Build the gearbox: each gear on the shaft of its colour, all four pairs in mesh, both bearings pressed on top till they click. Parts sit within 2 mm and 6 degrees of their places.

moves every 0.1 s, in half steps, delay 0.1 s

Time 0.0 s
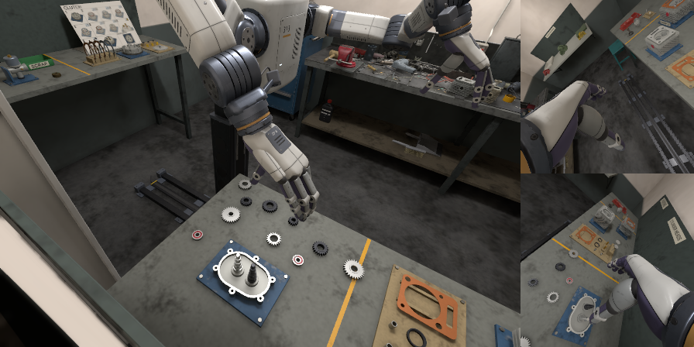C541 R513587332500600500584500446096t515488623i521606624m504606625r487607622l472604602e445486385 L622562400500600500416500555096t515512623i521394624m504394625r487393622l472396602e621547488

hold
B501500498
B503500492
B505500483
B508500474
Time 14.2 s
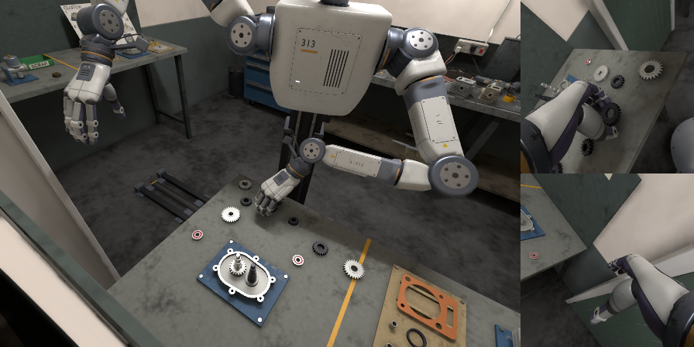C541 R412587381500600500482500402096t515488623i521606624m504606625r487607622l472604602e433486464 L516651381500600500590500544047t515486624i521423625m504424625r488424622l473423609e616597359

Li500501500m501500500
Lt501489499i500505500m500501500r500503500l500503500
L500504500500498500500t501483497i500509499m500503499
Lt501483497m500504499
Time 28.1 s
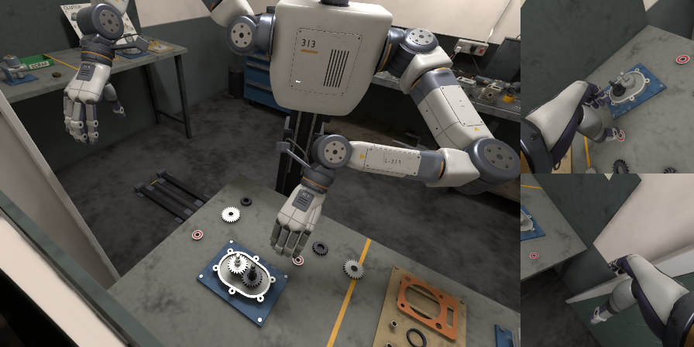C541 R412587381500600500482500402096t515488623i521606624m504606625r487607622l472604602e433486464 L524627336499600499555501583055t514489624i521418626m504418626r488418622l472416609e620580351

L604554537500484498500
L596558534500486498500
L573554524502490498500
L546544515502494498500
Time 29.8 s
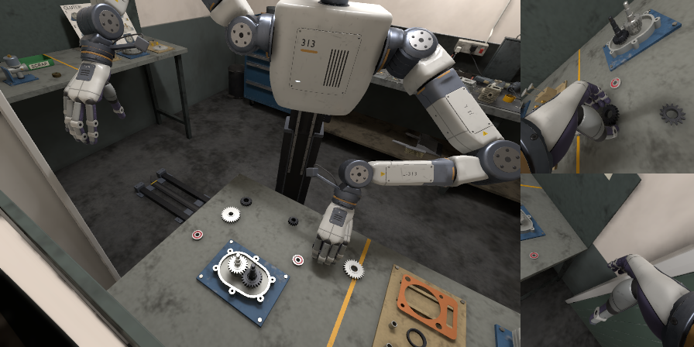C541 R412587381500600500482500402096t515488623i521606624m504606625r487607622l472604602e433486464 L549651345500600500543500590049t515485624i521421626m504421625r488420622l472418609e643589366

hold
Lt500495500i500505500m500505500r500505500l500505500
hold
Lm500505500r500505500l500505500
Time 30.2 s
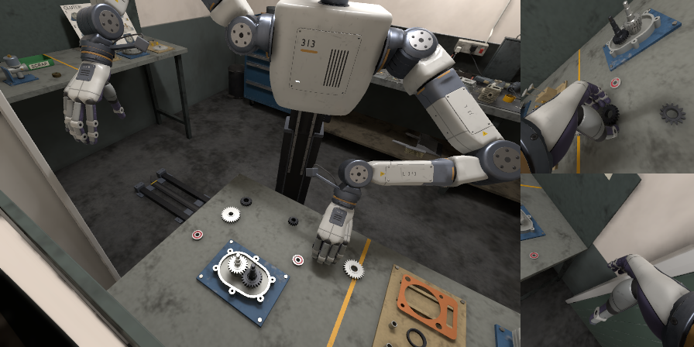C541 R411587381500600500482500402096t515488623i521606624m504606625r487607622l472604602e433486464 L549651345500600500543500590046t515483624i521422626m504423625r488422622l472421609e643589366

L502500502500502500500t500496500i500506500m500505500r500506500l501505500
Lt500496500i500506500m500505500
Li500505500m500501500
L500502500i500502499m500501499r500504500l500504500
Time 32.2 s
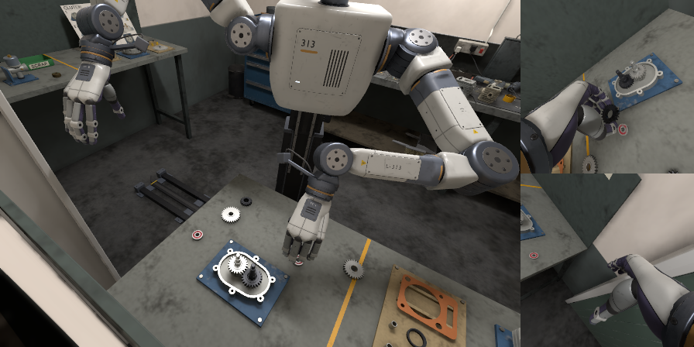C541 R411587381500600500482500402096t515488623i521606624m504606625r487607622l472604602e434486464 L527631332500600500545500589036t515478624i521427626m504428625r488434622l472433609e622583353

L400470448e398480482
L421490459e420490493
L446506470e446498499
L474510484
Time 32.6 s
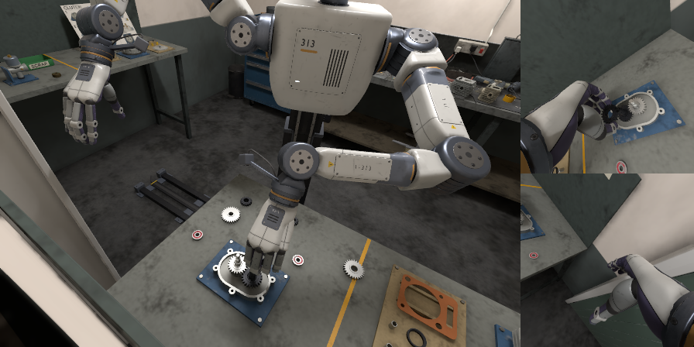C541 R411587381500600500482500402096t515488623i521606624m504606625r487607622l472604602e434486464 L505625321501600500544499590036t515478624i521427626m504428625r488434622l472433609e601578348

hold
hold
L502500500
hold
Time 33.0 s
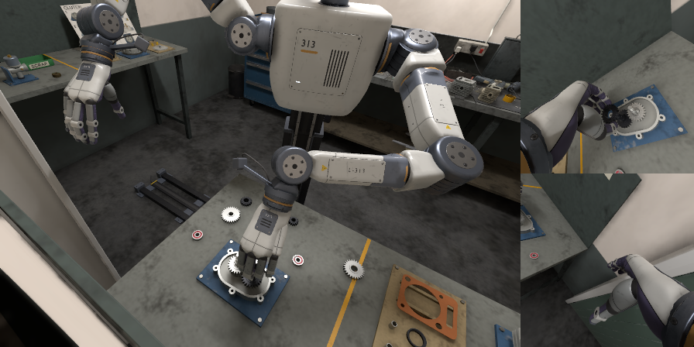C541 R412587381500600500482500402096t515488623i521606624m504606625r487607622l472604602e434486464 L503626320500600500544500590036t515478624i521427626m504428625r488434622l472433609e597579348

L498504500498498502500
L498510500496498501500
L500524502
L500536500
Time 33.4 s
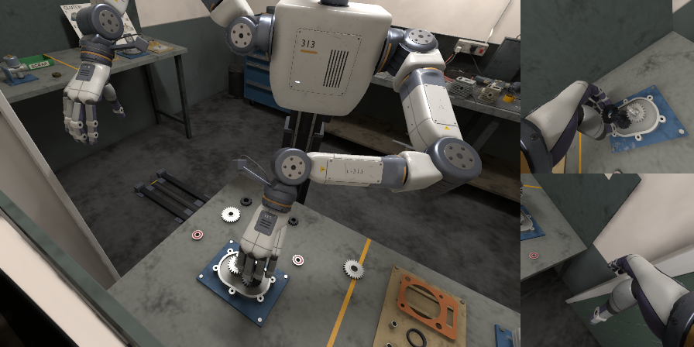C541 R411587381500600500482500402096t515488623i521606624m504606625r487607622l472604602e434486464 L502627319500600498543502590036t515478624i521427626m504428625r488434622l472433609e597579348

L500544500
L500544498
L500538502
L502526500
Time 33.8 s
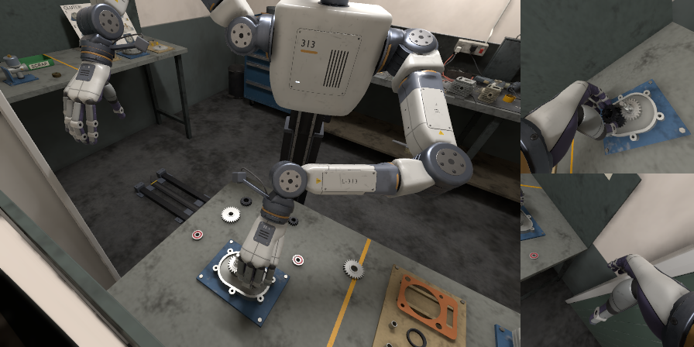C541 R411587381500600500482500402096t515488623i521606624m504606625r487607622l472604602e434486464 L503637319500600498543502590036t515478624i521427626m504428625r488434622l472433609e597584350

L500518500
L500518500
hold
hold
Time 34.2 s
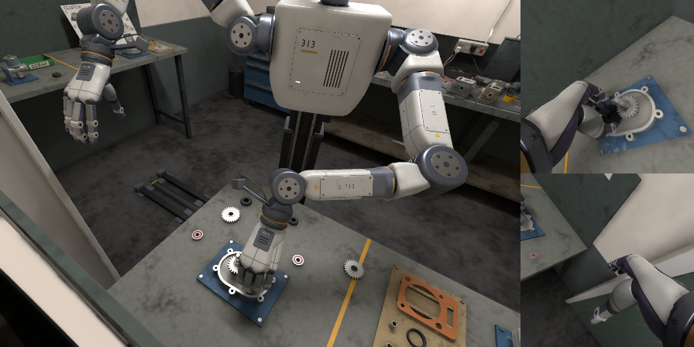C541 R412587381500600500482500402096t515488623i521606624m504606625r487607622l472604602e434486464 L503641320500600498543502590036t515478624i521427626m504428625r488434622l472433609e597586352

L500500500
Le502494498
hold
hold
Lt500491499i500507499m500504499
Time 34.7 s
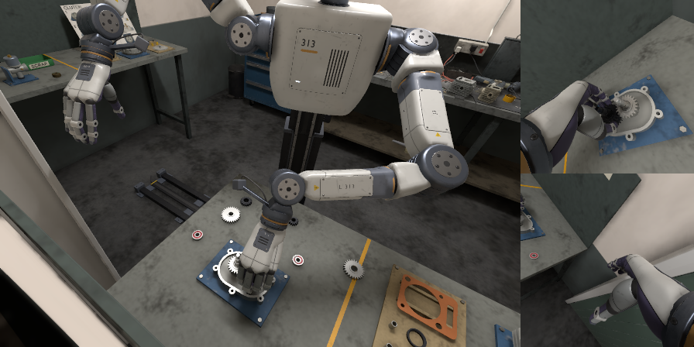C541 R411587381500600500482500402096t515488623i521606624m504606625r487607622l472604602e433486464 L503641320500600498543502590036t515478624i521427626m504428625r488434622l472433609e597586352

L500498500t500497500i500502500m500501500
L500496500t500501500i500499500m500499500r500499500l500499500
L500492500t500503500i500497500m500497500r500496500l500496500
L500472500t500505500i500495500m500495500r500494500l500494500
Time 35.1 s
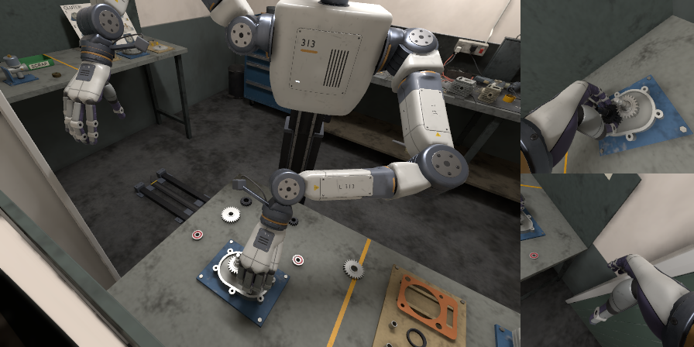C541 R411587381500600500482500402096t515488623i521606624m504606625r487607622l472604602e433486464 L503641319500600498543502590038t515480624i521426626m504427626r488434622l472433609e597586352

L506450501t500515500i500486500m500486500r500480500l500482501
L535442507500502500500t500512500i500488500m500488500l501484500
L569446510502506500500i500492500e577470486
L603470514502510500500m500498500l500495499e607478497
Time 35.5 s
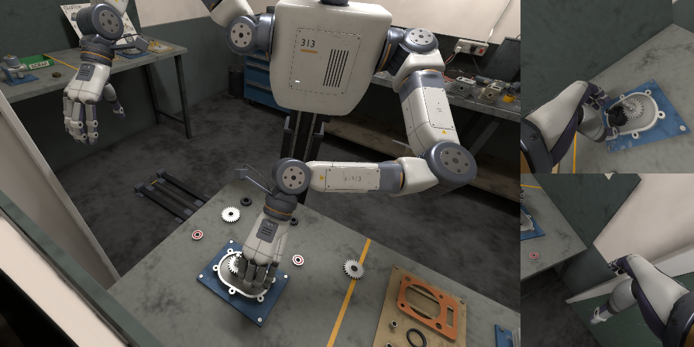C541 R411587381500600500482500402096t515488623i521606624m504606625r487607622l472604602e433486464 L505632320500600498544502590061t515491625i521415626m504415626r488418622l472415611e600582350

L621496517502510500500e625490513
L631516518502510500500l499496499e633494529
L629522518502510498500i500501499l499497499e630490540
L625528519502510498500l500498499e624488550
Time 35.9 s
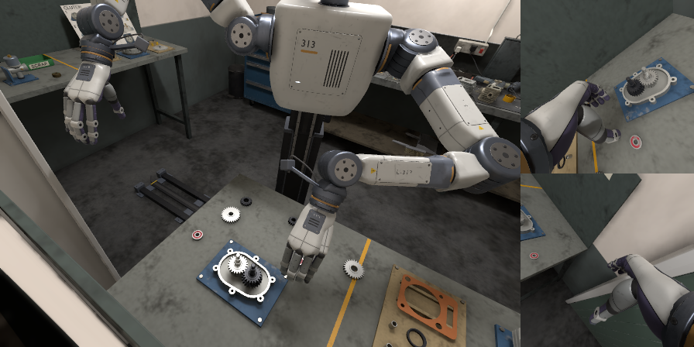C541 R412587381500600500482500402096t515488623i521606624m504606625r487607622l472604602e434486465 L530629323499600498550502587065t515494624i521413626m504413626r488413622l473413610e626579352

L623530519502510498500e617482557
L621538519502510498500e608480563
L611540515502508500500l499496499e594478566
L585540512502506500500
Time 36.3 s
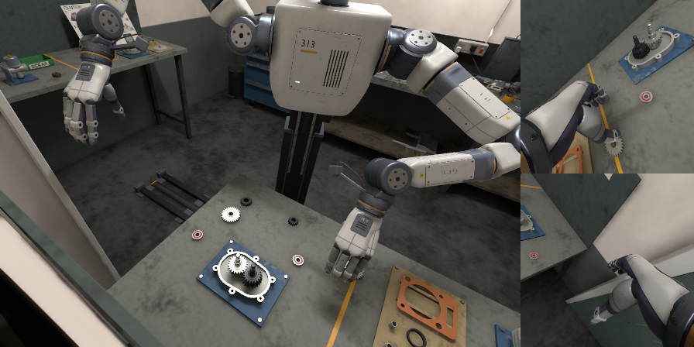C541 R411587381500600500482500402096t515488623i521606624m504606625r487607622l472604602e433486465 L556636328500600499556500583065t515494624i521414625m504413626r488413622l473414610e651576365

L555536508500504500500
L526524504l500499500
hold
hold
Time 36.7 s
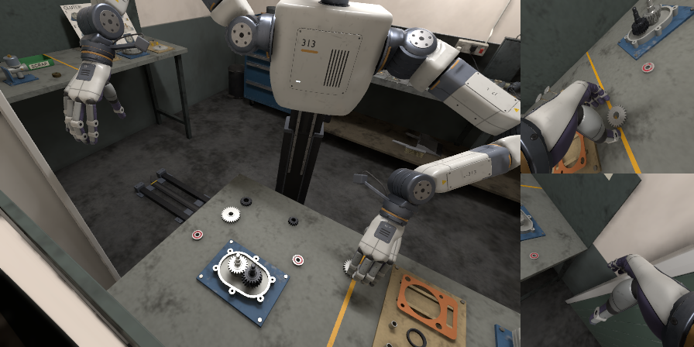C541 R412587381500600500482500402096t515488623i521606624m504606625r487607622l472604602e433486464 L569643330499600500559501581065t515494624i521414625m504413626r488413622l472410609e661574373

hold
L500516498t500499500i500501500r500502500l500503500
L500532498500502498500t501495500i500504500m500501499
L500538498t500497500i500502500m500503499l500502500
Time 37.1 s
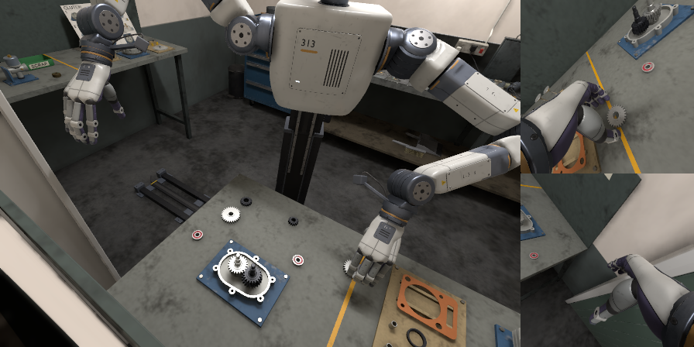C541 R412587381500600500482500402096t515488623i521606624m504606625r487607622l472604602e433486464 L569644330500600500559500581065t515494624i521414625m504413626r488413622l473412609e661574373

L498534500t500495500i500503500m500502499
L498520500t500500501i500499500m500501500
L500506502t500501500
Lt500501500
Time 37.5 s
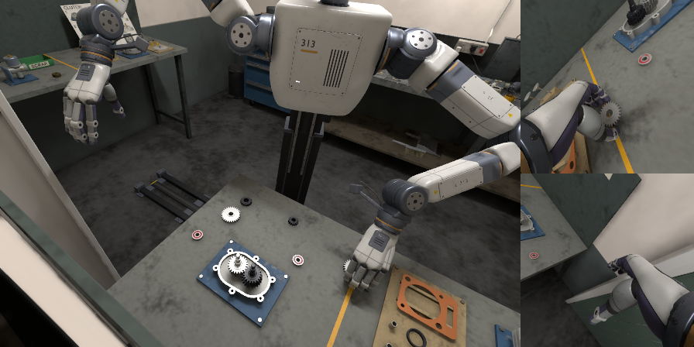C541 R411587381500600500482500402096t515488623i521606624m504606625r487607622l472604602e433486464 L569651330500600500560500580058t515489625i521417625m504415625r488415622l473413609e660577373

L502502500
Lt500496499i500506500m500505500r500505500l500504500
Lt500496500
Lt500495500r500505500l500504500
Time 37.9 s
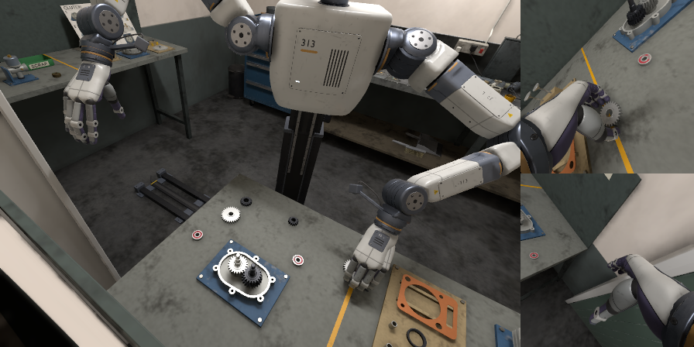C541 R411587381500600500482500402096t515488623i521606624m504606625r487607622l472604602e433486464 L569651330500600500560500580056t515488624i521418625m504417625r488417622l473416609e660578373

Lt500496500i500505500m500505500r500505500l500504500
Lt500496500m500505500r500505500l500504500
Lt500496500i499500500l500504500
L500502500500502500500t500496500i499502500m500499500r500503500l500504500
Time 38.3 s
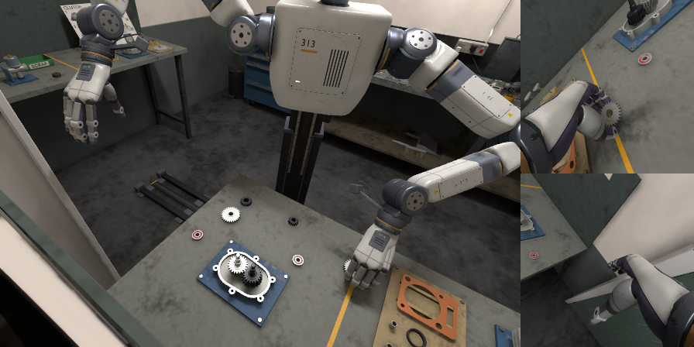C541 R411587381500600500482500402096t515488623i521606624m504606625r487607622l472604602e433486464 L569651330500600500560500580049t515486624i521421625m504423625r488423622l473421609e660577373

Lt501486498i499507499m500501499
Lt502478496i500512499m500504499
Lt502477495i500513498m500506499
Lt501477495i500516498m500508499r500503500l500502500
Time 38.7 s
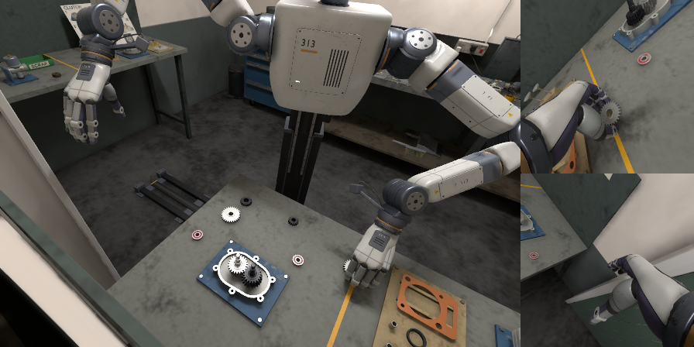C541 R412587381500600500482500402096t515488623i521606624m504606625r487607622l472604602e433486464 L569651330500600500560500580046t515482624i521421625m504422625r488425622l473424609e660577373

Lm500509499
hold
L500500500502502500500
L500496500
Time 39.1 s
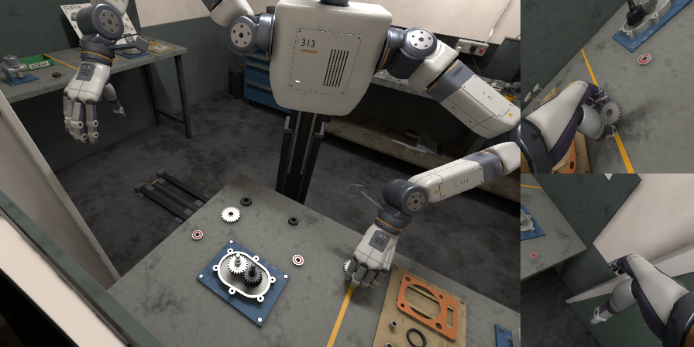C541 R411587381500600500482500402096t515488623i521606624m504606625r487607622l472604602e433486464 L569651330500600500560500580045t515482624i521422625m504422625r488428622l473426609e660577373

L498482500
L488464500
L462450499498504500500
L434446497500506500500t502479496i499514498m501508498e459494458
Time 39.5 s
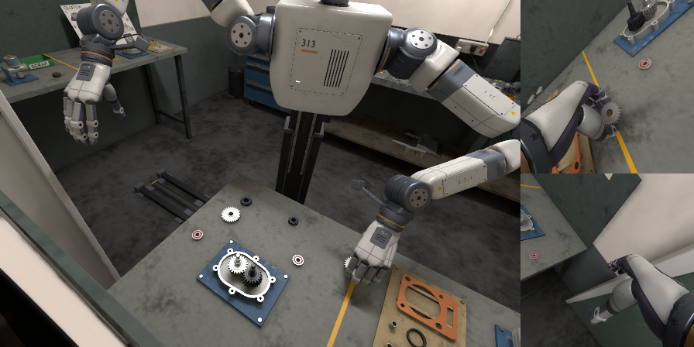C541 R412587381500600500482500402096t515488623i521606624m504606625r487607622l472604602e433486464 L568646330500600500561500579045t515482624i521422625m503423626r488428622l473426609e660576373

L410448494500508500500e437496443
L394452493500508500500t502480496i499513498m501507498e422502439
L388458495500508500500t502481496m500507498e409506441
L388460495500510500500t502482497e404504446
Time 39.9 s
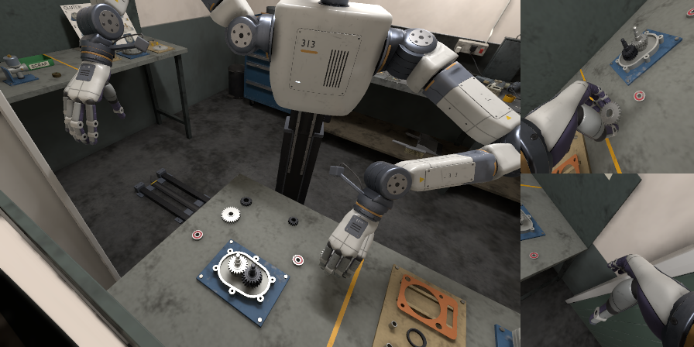C541 R411587381500600500482500402096t515488623i521606624m504606625r487607622l472604602e434486464 L548635328500600500565500576045t515483624i521422626m504423625r488428622l473426609e648576362

L386464494500510500500e400500452
L384468494500510500500e395496457
L384472494498510502500t501480496e394494465
L384474494498508502500
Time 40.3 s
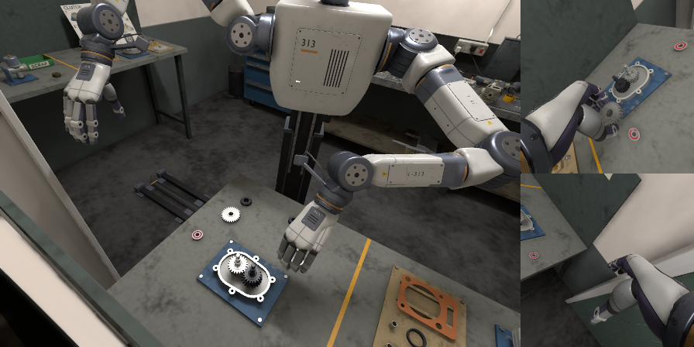C541 R412587381500600500482500402096t515488623i521606624m504606625r487607622l472604602e434486464 L523628327501600501571499570046t515483624i521422625m504423625r488428622l473426609e626576351

L388480495500508500500
L394486495500510500500
L418498495t501479496i500514498
L444508496500504502500
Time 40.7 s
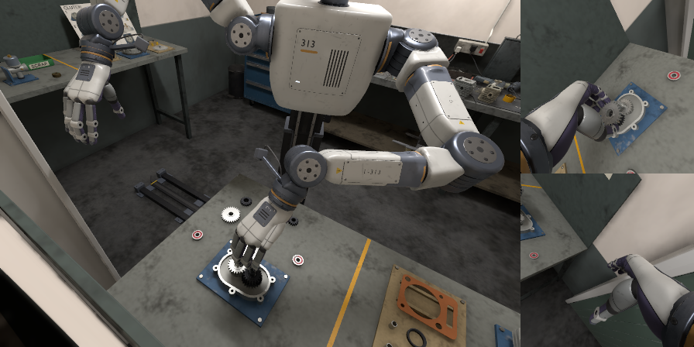C541 R411587381500600500482500402096t515488623i521606624m504606625r487607622l472604602e434486464 L500625325501600500575499566045t515483624i521422625m504423625r488428622l473426609e604575347

L474508498
hold
hold
hold
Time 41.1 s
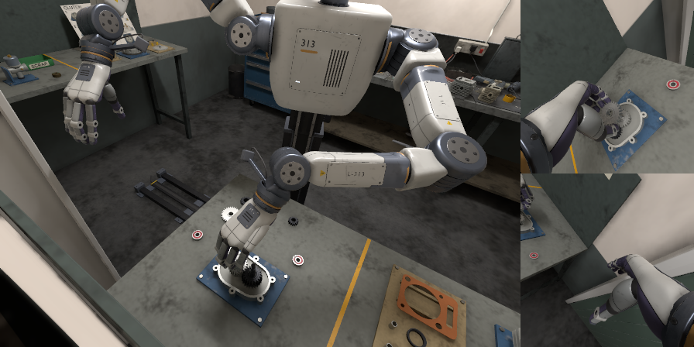C541 R412587381500600500482500402096t515488623i521606624m504606625r487607622l472604602e434486464 L494626325500600500576500565045t515483624i521422626m504423625r488428622l473426609e596575347

L500502500498498502500t501480496i499512498
L500508500
L502526500498498502500e502508502
L502540498
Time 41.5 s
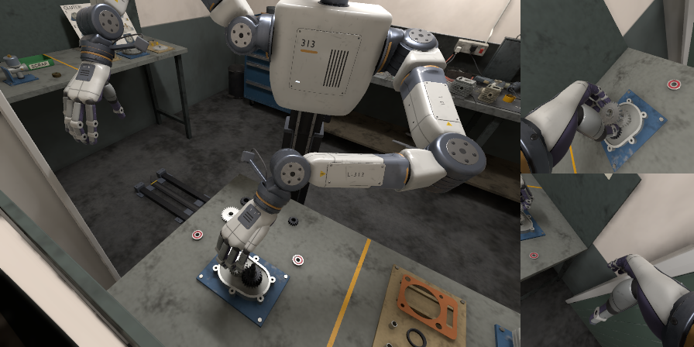C541 R411587381500600500482500402096t515488623i521606624m504606625r487607622l472604602e433486464 L494627325499600499576501565045t515483624i521422625m504423625r488428622l473426609e597576347

L502542500
L500532500
L500524500
L500520500
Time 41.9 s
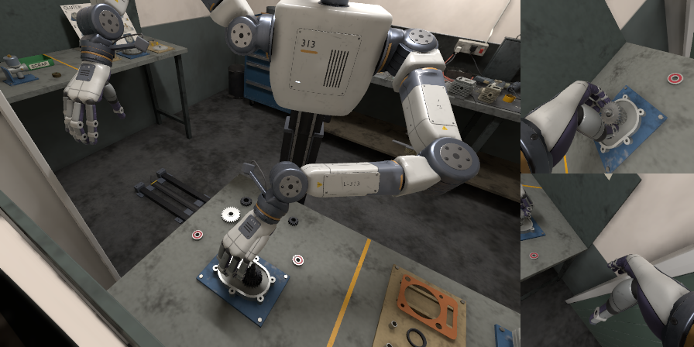C541 R412587381500600500482500402096t515488623i521606624m504606625r487607622l472604602e434486464 L494635325499600499575502566045t515483624i521422625m504423625r488428622l473426609e597580349

L500514500
Lt501479496i500514498
hold
hold
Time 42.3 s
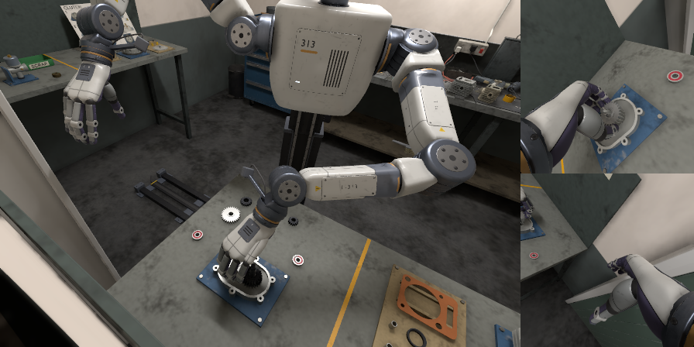C541 R411587381500600500482500402096t515488623i521606624m504606625r487607622l472604602e434486464 L494638325499600499575502566045t515483624i521422626m504423625r488428622l473426609e596581349

Lt501484498i500510499m500505499
Lt500495500i500503500m500502500
L500498500t500501500i500499500m500499500r500499500l500499500
L500492500t500503500i500497500m500497500r500496500l500496500
L500474500t500505500i500495500m500495500r500494500l500494500
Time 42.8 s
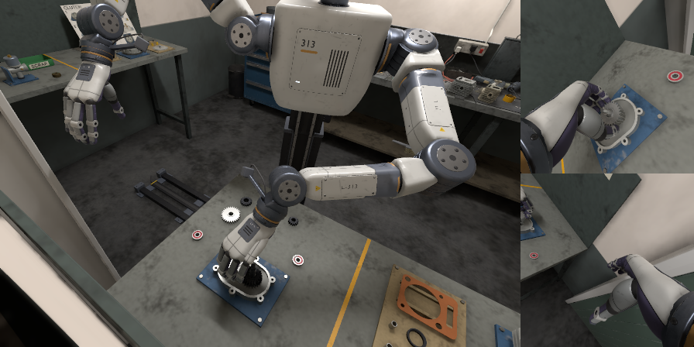C541 R411587381500600500482500402096t515488623i521606624m504606625r487607622l472604602e434486464 L494638325499600499575501566048t515485625i522420626m504422626r488428622l472425609e596581349

L501456506500506500500t500507500i499494500m500494500r500488500l501492500
L503454539500528500500t500505500i499497500m500496500
L504466573500552498500t500502500l500495500e526470487
L505484598500570498500i500501500l499496500e526472489
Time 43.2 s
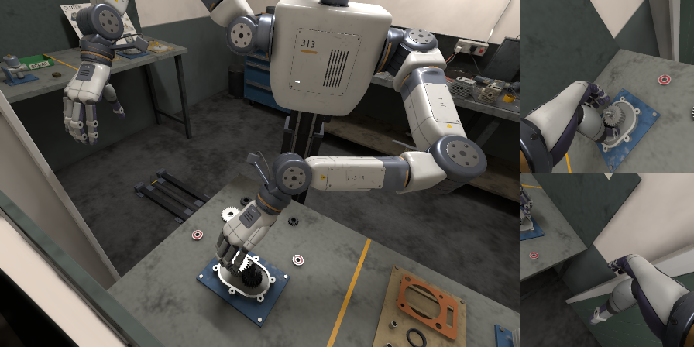C541 R411587381500600500482500402096t515488623i521606624m504606625r487607622l472604602e434486464 L495630328499600499581502559060t515490625i521415626m504416625r488418622l473418609e598578348

L506502606500578498500
L505516610502580498500
L505522608502580498500
L505528610502580500500
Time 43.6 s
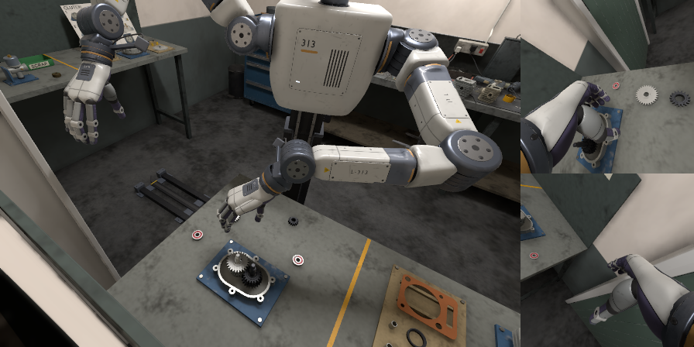C541 R412587381500600500482500402096t515488623i521606624m504606625r487607622l472604602e433486464 L496629350500600499600500509059t515490625i521416626m504416625r488415622l472414609e602574346

L503532607502580500500
L503538607502578498500
L505540598502572498500
L503540577502556500500
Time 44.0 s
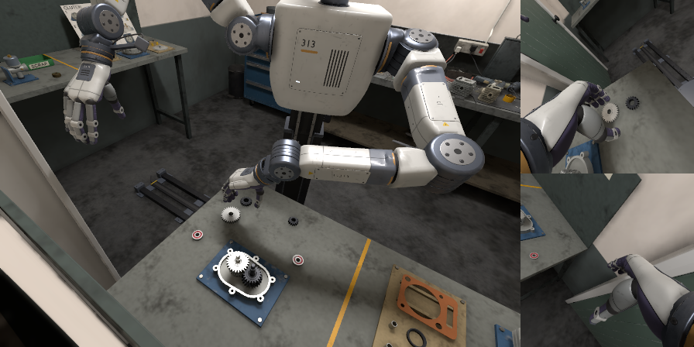C541 R412587381500600500482500402096t515488623i521606624m504606625r487607622l472604602e434486464 L496637375500600500585500447059t515490625i521416626m504416625r488415622l472413609e597577348

L501536549500536500500
L503522525500518500500
L501508506
hold
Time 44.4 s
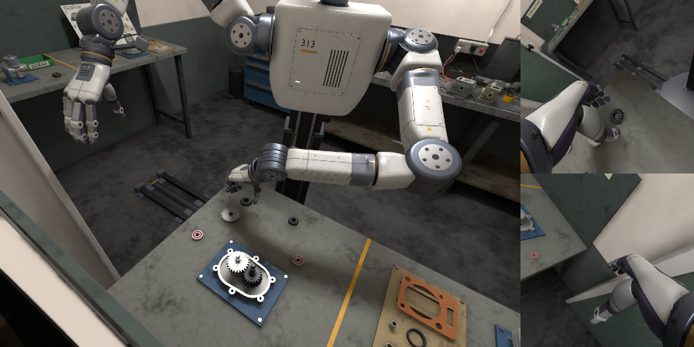C541 R411587381500600500482500402096t515488623i521606624m504606625r487607622l472604602e434486464 L497643385500600500570500429059t515490625i521416626m504416625r488415622l472413609e591582350

hold
L500506500t500496500i500504500m500505500r500505500l500504500
L500514500
L500516500t500495500m500505500l500504500e496502501
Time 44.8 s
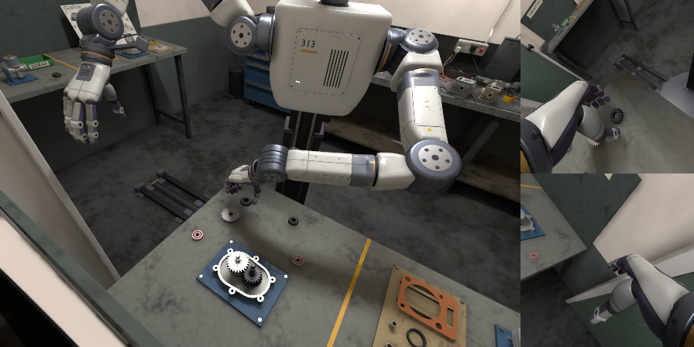C541 R411587381500600500482500402096t515488623i521606624m504606625r487607622l472604602e434486464 L497644384500600500570500429056t515489625i521418626m504418625r488418622l472416610e591582350

L498514500t500496500i500505500m500504500r500504500l500504500
L498514498t500496500m500503500
L500516500t500498500i500502500m500501500
L500520500t501490498i500505499m500504499
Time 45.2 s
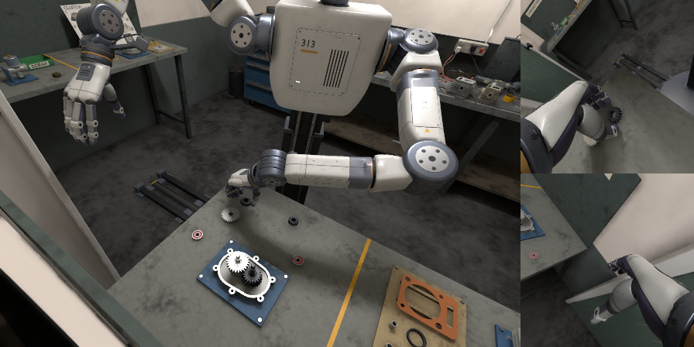C541 R411587381500600500482500402096t515488623i521606624m504606625r487607622l472604602e434486464 L497647384500600500570500429046t515484625i521423626m504423625r488422622l472420610e590583351

L500524500t500499500i500501500m500501500
L502518500
hold
Li500498500
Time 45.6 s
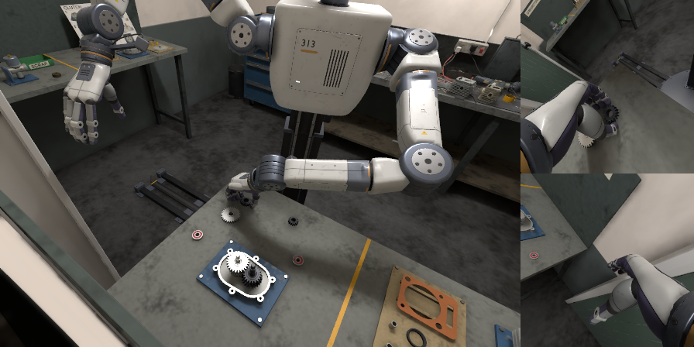C541 R412587381500600500482500402096t515488623i521606624m504606625r487607622l472604602e434486464 L497651384500600500570500429040t515481624i521426625m504425625r488423622l472421610e590585352

Lt500502500
Lt500496500i500505500m500505500r500506500l500505500
Li500505500l500510500
L500502498m500505500r500506500
Lt500495500i500506500m500505500r500505500l501504500
Li500506500l501501500
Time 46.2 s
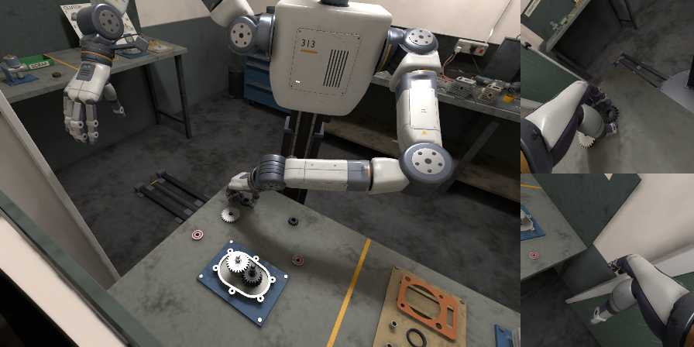C541 R411587381500600500482500402096t515488623i521606624m504606625r487607622l472604602e434486464 L497651384500600500570500429035t515479625i521427626m504429625r488428622l472429610e590585352

Lt500499500i500501500m500501500
L500504498500498498500t500495499i500504499m500501499r500504500l500504500
Lt501491498i500506498m500502499
Lt501488497i500507498
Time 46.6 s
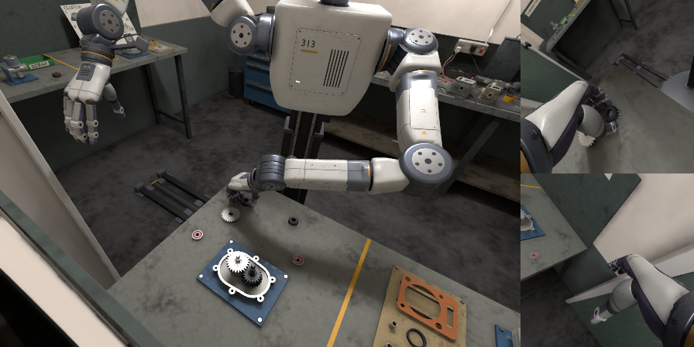C541 R412587381500600500482500402096t515488623i521606624m504606625r487607622l472604602e434486464 L497651384500600500570500429032t515477625i521429626m504431626r488432622l473430610e590585352

hold
Li500508499m500504499r500502500l500501500
L502500500500498500500
L502496500
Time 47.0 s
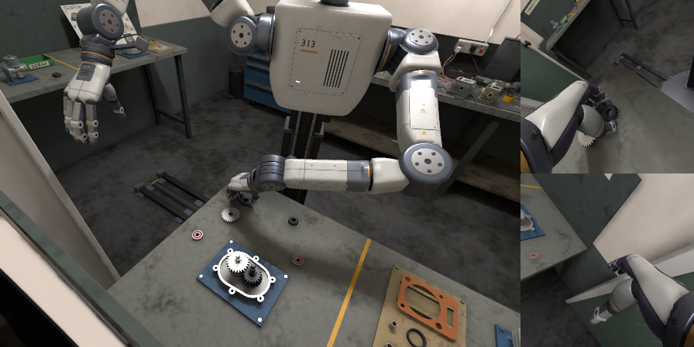C541 R412587381500600500482500402096t515488623i521606624m504606625r487607622l472604602e434486464 L497651384500600500571500429030t515475624i521429625m504431625r488435622l473433610e590585352

L500482498500498500500
L499464490500494500500
L503452466500476500500
L506446440498456500500
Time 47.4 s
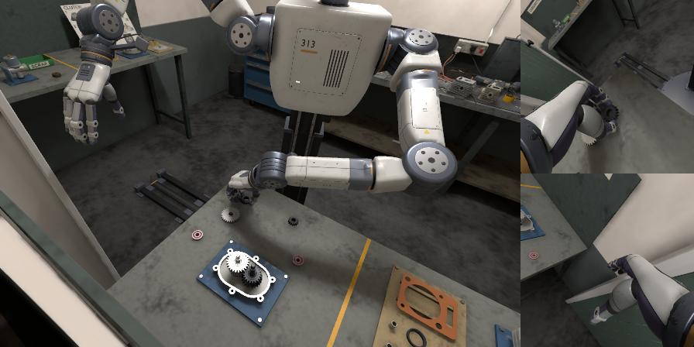C541 R411587381500600500482500402096t515488623i521606624m504606625r487607622l472604602e434486464 L497647383500600501573500431029t515475624i521430626m504432625r488437622l473434610e591584351

L509448419498438500500e549458479
L509452406500428500500e551462483
L508458402500424500500
L508462402500424500500
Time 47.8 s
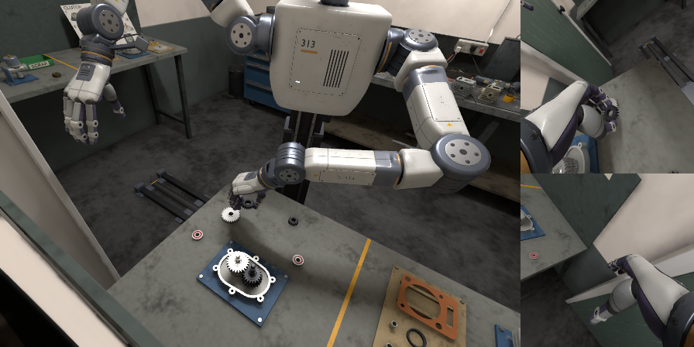C541 R412587381500600500482500402096t515488623i521606624m504606625r487607622l472604602e434486465 L499636367500600500594500467029t515475624i521430626m504432625r488437622l473434610e601576347

L509466402500426500500
L510468400500424500500
L508472400500424500500
L508478402500426500500
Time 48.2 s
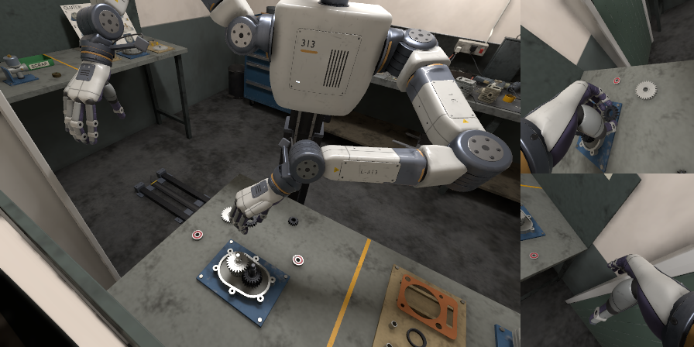C541 R411587381500600500482500402096t515488623i521606624m504606625r487607622l472604602e434486465 L500629349500600500599500515029t515475624i521430626m503432625r488437622l473434610e607574346

L509484406498428500500
L508490412498432500500e478498499
L505500432500446500500
L503510452500462500500
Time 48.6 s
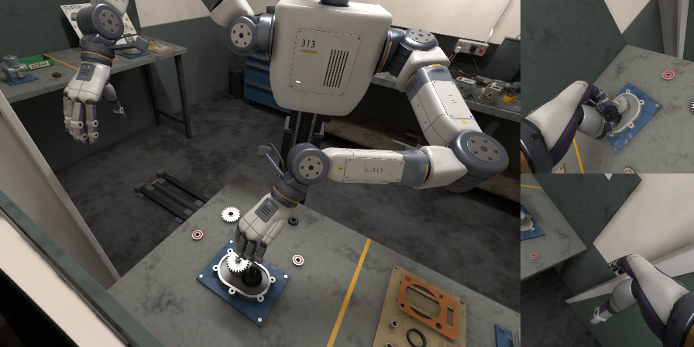C541 R412587381500600500482500402096t515488623i521606624m504606625r487607622l472604602e434486464 L503625328500600500577500564029t515475624i521430626m503432625r488437622l472434610e604574346

L501512478500480500500
L501504494
L500500500498500500500
hold
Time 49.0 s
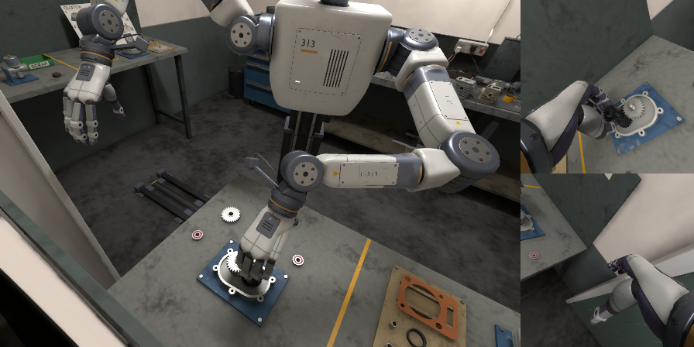C541 R411587381500600500482500402096t515488623i521606624m504606625r487607622l472604602e433486464 L503626319500600501559500581029t515475624i521430626m503432625r488437622l473434610e602575347

hold
L500502502500500502500
L500508502
L500526500500498502500
